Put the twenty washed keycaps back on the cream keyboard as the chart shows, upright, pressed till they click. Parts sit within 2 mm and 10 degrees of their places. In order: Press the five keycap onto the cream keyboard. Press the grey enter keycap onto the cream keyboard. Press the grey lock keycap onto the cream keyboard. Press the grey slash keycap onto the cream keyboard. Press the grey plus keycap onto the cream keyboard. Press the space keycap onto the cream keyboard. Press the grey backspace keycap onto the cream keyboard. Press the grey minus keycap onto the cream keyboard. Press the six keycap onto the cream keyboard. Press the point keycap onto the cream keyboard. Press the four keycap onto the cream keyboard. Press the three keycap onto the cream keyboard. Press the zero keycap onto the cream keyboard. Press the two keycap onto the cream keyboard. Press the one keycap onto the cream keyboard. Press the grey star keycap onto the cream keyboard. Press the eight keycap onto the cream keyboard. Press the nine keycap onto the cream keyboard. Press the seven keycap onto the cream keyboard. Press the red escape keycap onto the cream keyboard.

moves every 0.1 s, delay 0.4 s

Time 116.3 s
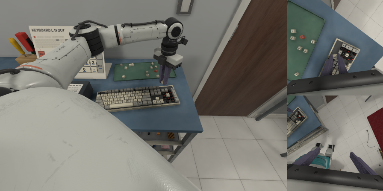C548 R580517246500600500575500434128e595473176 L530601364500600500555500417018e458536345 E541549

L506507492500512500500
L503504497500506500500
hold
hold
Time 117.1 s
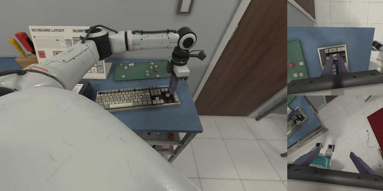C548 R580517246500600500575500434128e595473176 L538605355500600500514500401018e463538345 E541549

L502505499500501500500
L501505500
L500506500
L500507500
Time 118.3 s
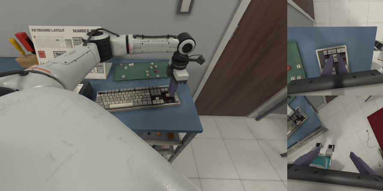C548 R580517246500600500575500434128e595473176 L538609355500600500512500401018e464540344 E541549

L501498500
L502497501500500500484
hold
L500499500
hold
L500500500
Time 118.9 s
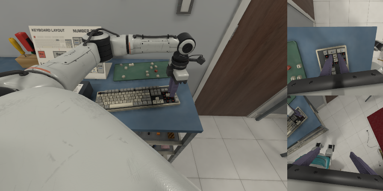C548 R580517246500600500575500434128e595473176 L539609355500600500512500401013e464540344 E541549

L500505500
L500510500
L500508500
hold
hold
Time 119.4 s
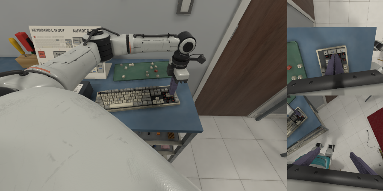C548 R580517246500600500575500434128e595473176 L539609355500600500512500401003e464540344 E541549

L500494500e501492501
L498482501500501500520e498487502
L490477508500504499500e488491502
L478483515500508500500e480495502
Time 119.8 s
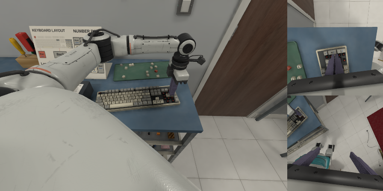C548 R580517246500600501575500434128e595473176 L539609355500600500512500401003e465541344 E541549

L467491525500512500500e473493503
L459497532500515500500
L454498536500517500500
L452498537500518500500
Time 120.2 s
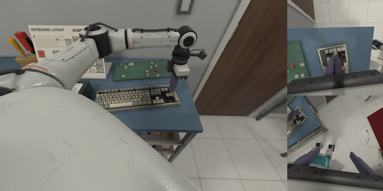C548 R580517246500600500575500434128e595473176 L536603357500600500508500400003e460537345 E541549

L451500538500518501500
L451500538500517501500
L451501538500517500500e475497495
L450501538501518500500e479494496
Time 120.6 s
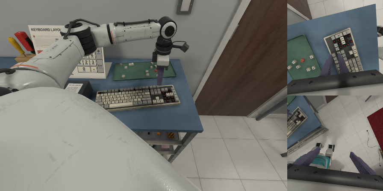C549 R580516246500600501575500434128e594473176 L517600371501600500484500401023e444535345 E541549

L450500538501518501500
L452500537501518501500
L458500533501516500500
L464500527501513500500
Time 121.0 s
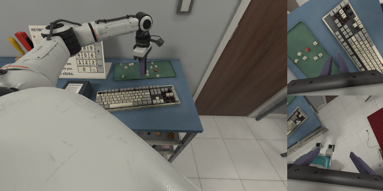C548 R580517246500600500575500434128e595473176 L495601388501600499459500409023e434534343 E541549

L474500520501510501500
L483500514501507501500
L492500507
hold
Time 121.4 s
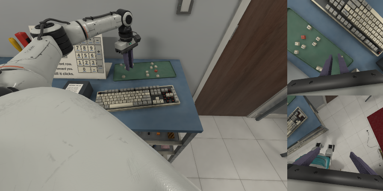C549 R580517246500600500575500434128e595473176 L475601403501600500437500422023e431534342 E541549

hold
L500500500500500500500
hold
hold
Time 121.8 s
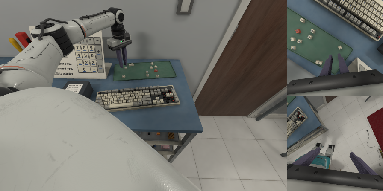C548 R580517246500600500575500434128e595473176 L469601408500600500431500428023e431534342 E541549

hold
hold
L501500500
L502500500
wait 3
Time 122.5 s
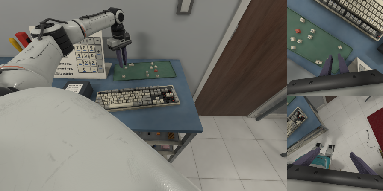C548 R580517246500600500575500434128e595473176 L469601408500600500431500428023e431534342 E541549

B505500495
B517500482
B532499466
L504502502 B543498453
R503501501 B547498450
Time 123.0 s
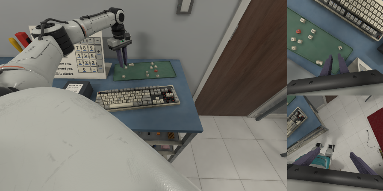C548 R580517246500600500575500434128e595473176 L469601408500600500431500428023e433534343 E541549

B542498456
B529499469
B512500486
R497499498 L496498498
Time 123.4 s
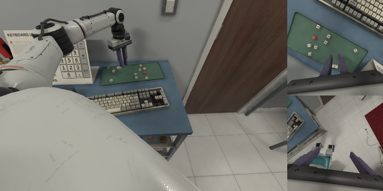C549 R580517246500600500575500434128e595473176 L470601408500600500431500428023e436534345 E541549

hold
hold
L502501501
hold
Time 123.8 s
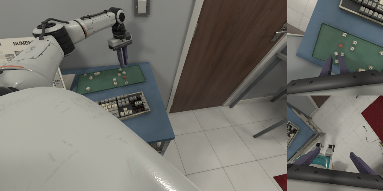C549 R580517246500600500575500434128e594473176 L469601408499600500431499428023e431534342 E541549

hold
hold
hold
L502502500
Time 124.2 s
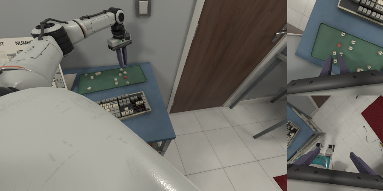C549 R580517246500600500575500434128e594473176 L469601408500600500431500428023e432534342 E541549

L504507500
L504527500
L501544500
L500536500
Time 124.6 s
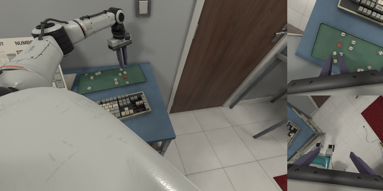C548 R580517246500600500575500434128e595473176 L469601408500600500431500428023e432534342 E541549

L500516500
L500505500
L500502500500501500486
L500501500
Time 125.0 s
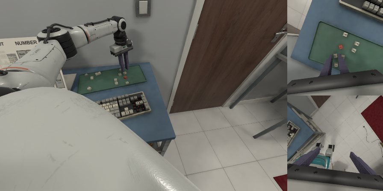C549 R580517246500600500575500434128e595473176 L470614407500600500431500428023e434540342 E541549

L500501500500500500500
L500500500
hold
L500500500
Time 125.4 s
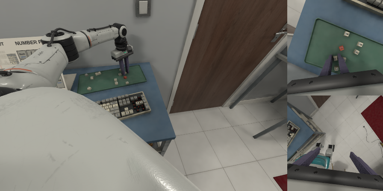C548 R580517246500600500575500434128e595473176 L470616408500600500430500428023e434540343 E541549

L500498500
L500489500
L500480499500501500500
L502476494500508500500
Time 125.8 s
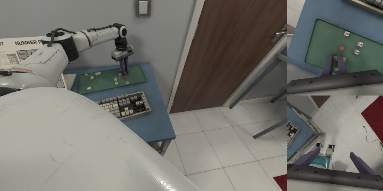C548 R580517246500600500575500434128e595473176 L470617408500600500431500428017e434540343 E541549

L505476487500517500500
L510479475500525500500
L514482464499530500500e479492493
L516488456499533500500e478492492
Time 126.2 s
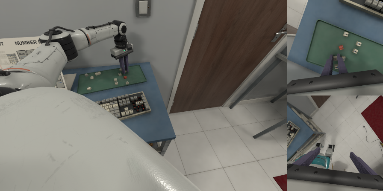C548 R580517246500600500575500434128e595473176 L470611407500600500429500429017e432538342 E541549

L518494452499535500500
L519498450498536500500
L519499450498536500500
L519500450499536500500
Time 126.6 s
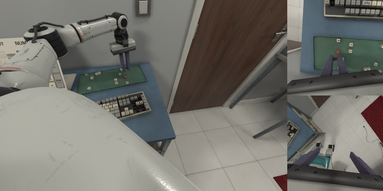C548 R580517246500600500575500434128e595474176 L475602395500600501407500463017e422535339 E541549

L519501450499536500500
L519501449498536500500
L519501450498536500500
L519501450499536500500
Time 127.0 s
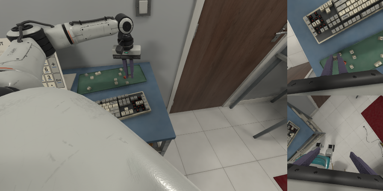C548 R580516246500600500575500434128e594473176 L484600373500600501401500516017e417534337 E541549

L519502451499535500500e513499506
L517504457499531500500
L514506465499526500500
L509509476499519500500
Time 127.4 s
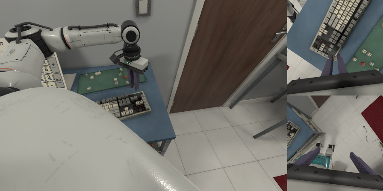C548 R580516246500600500575500434128e594473176 L492600351500600500425500566017e419535337 E541549

L505509486499513500500
L502506493
L501502498500502499500
hold
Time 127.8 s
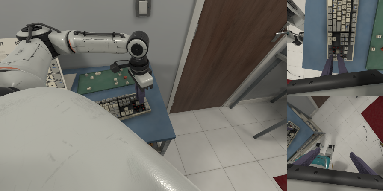C548 R580517246500600500575500434128e594473176 L499603334500600500460499592017e424536340 E541549

hold
hold
hold
L499500500
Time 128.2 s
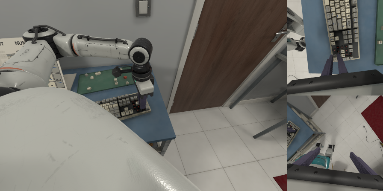C548 R580517246500600500575500434128e595473176 L500605331500600500469500595017e425536340 E541549

hold
L499500500
hold
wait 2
L501504499500500501500
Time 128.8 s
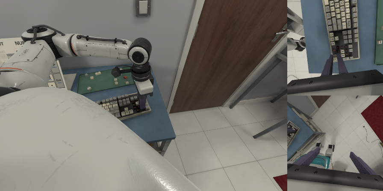C548 R580517246500600500575500434128e595473176 L499605332500600500468500595017e424536340 E541549

L502508499
L501509499
L500508500
L500508500
L500508500
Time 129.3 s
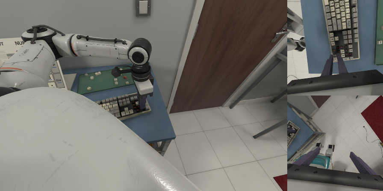C548 R580517246500600500575500434128e595473176 L500606331499600500468500595017e426537340 E541549

L501506500
L500503500500500500510
L500501500500500500505
hold
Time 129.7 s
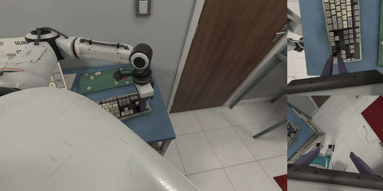C548 R580517246500600500575500434128e595473176 L500610331499600500468500595017e426538340 E541549

hold
hold
hold
hold
hold
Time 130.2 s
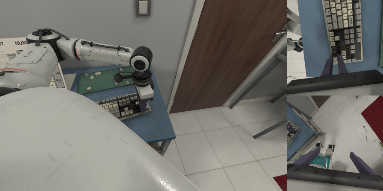C548 R580517246500600500575500434128e595473176 L500611331499600500468500595017e426539340 E541549

L500499500
L500495500
L500491500
L503493501
L505498502
L504500502
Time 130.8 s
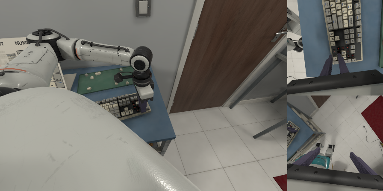C548 R580517246500600500575500434128e595473176 L500611331499600500468500595022e426538340 E541549

hold
hold
L500500500500500500484
hold
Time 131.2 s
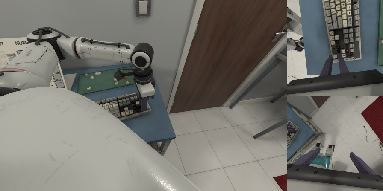C548 R580517246500600500575500434128e594473176 L501608332499600500468500595022e427538341 E541549

hold
hold
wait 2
L500501500
L500505500
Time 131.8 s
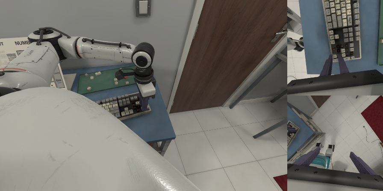C548 R580517246500600500575500434128e595473176 L501608332499600500468500595004e427538341 E541549

L500509500
L500508500
hold
hold
hold
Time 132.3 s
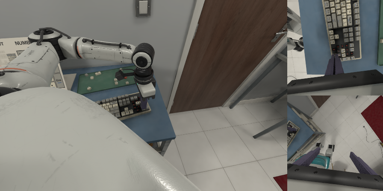C548 R580517246500600500575500434128e595473176 L501609332500600500468500595003e427538341 E541549

L500494500
L499482500500498500522
L494479505500492500500
L486485510500485500500
L478491517500477499500
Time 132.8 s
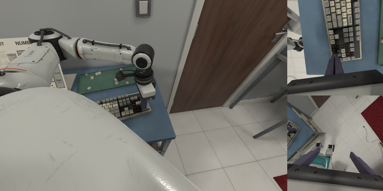C548 R580517246500600501575500434128e595474176 L501609332500600500468500595003e427538341 E541549

L471495521500472499500
L467498524501469499500
L466499526501467499500
L466500526501466500500
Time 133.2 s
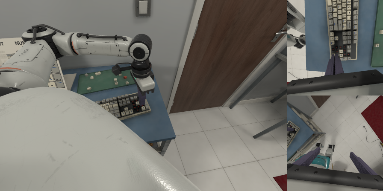C548 R580517246500600500575500434128e594473176 L497602335500600500453500588019e420535338 E541549

L466500526502467500500
L466500526502467500500
L465500526502467500500
L465500526502467500500
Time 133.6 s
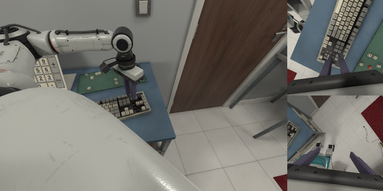C548 R580517246500600500575500434128e595473176 L483601346502600501417501556025e407533330 E541549

L466500526501467500500
L466500526501467501500
L466500526502467501500
L466500526502467501500
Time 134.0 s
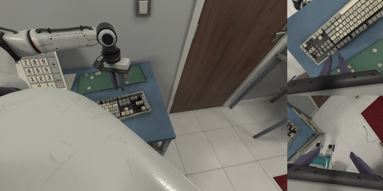C548 R580517246500600500575500434128e595473176 L467601357501600504400500508025e398531322 E541549

L465500526501466501500
L466500526501467501500
L466500526502467502500
L465501526502467502500
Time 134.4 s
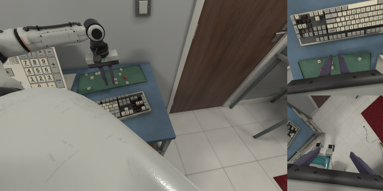C548 R580517246500600500575500434128e595473176 L452601369498600505409500458025e394530318 E541549

L466502526501467502500
L467504526501467502500
L468508525501468502500
L472512521501471502500
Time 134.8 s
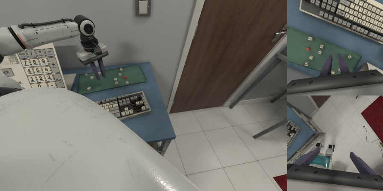C548 R580517246500600500575500434128e595473176 L437601380493600505442500418025e395530319 E541549

L478514516501476501500
L487514510501483501500
L494512505501489501500
L498507502500494501500
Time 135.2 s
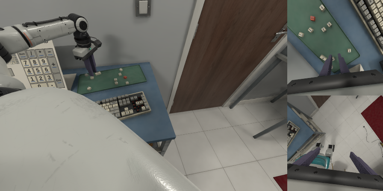C548 R580517246500600501575500434128e595473176 L422603391490599500488499401025e399532323 E541549

hold
hold
hold
hold
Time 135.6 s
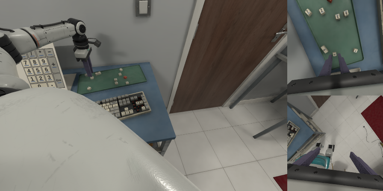C548 R580517246500600500575500434128e595473176 L417609395489599498513500401025e401533325 E541549

L500509501501502500500
L500517502501503501500
L500515501
L501510501500501500500
L500506500
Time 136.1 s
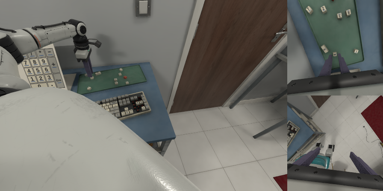C548 R580517246500600500575500434128e594473176 L417610395489599498513500401025e401534325 E541549

L500503500500500500484
L500501500500500500500
hold
hold
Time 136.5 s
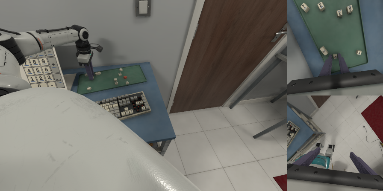C548 R580517246500600500575500434128e595473176 L417616395488599499510500401025e402535326 E541549

hold
hold
L500498500
L500489500
